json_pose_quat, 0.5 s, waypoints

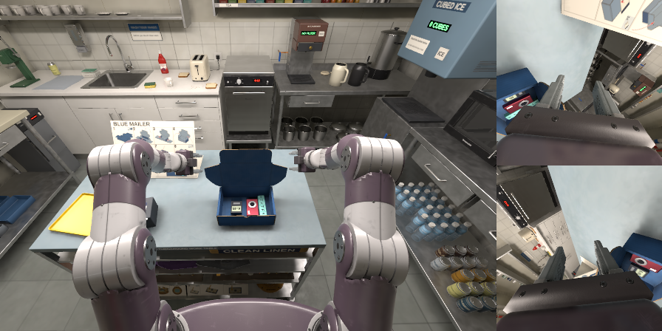R 661 -195 1087, 67 33 -66, -70 -1 -72, 55. L 654 217 1079, 68 -33 -66, 70 2 71, 55. Base. Head 0 43. Camera 26 0 1663, 72 0 -69, 0 -100 0
{"right": {"position": [0.661, -0.195, 1.087], "rotation": [0.379, -0.692, 0.592, -0.161], "gripper": 0.055}, "left": {"position": [0.654, 0.217, 1.079], "rotation": [0.381, 0.683, 0.603, 0.159], "gripper": 0.055}, "base": [0.000, 0.000, 0.000], "head": [0.000, 0.758]}

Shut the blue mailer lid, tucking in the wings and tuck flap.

{"right": {"position": [0.660, -0.182, 1.086]}, "left": {"position": [0.656, 0.203, 1.079]}}
